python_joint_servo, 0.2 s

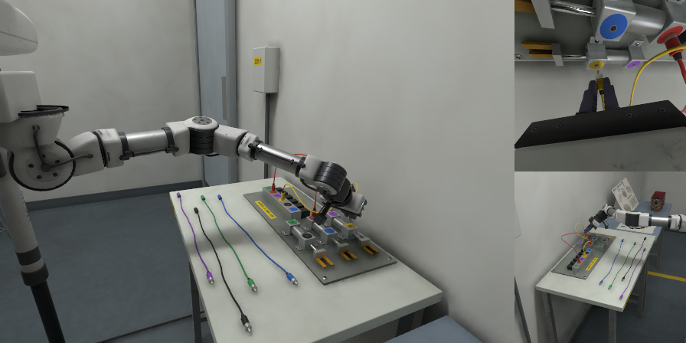R joints -19 93 104 70 -51 -72 -89, 988 -98 939, 64 31 -70, -43 90 1, 12. Torso joints 675. Base. Camera 431 -699 1335, 37 87 -33, 92 -38 1
arm.servo_j([-0.323, 1.626, 1.819, 1.224, -0.890, -1.250, -1.547])
arm.gripper.move(0.012)
torso.move(0.675)
base.move(0.000, 0.000, 0.000)

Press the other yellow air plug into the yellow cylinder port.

arm.servo_j([-0.323, 1.623, 1.820, 1.226, -0.888, -1.251, -1.550])
arm.gripper.move(0.000)
